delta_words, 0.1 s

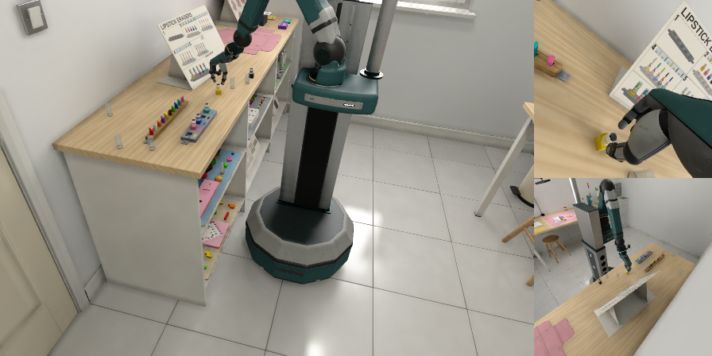R -173 662 1525, 0 100 0, -86 0 52, 16, tips 15 25 124, 15 69 125, 7 43 74. Base. Camera 1526, 4 62 79, 100 -6 0

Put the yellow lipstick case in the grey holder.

R left 1 down 13 tipaway 0 close 1t500500500i500500500m500500499 B500500500
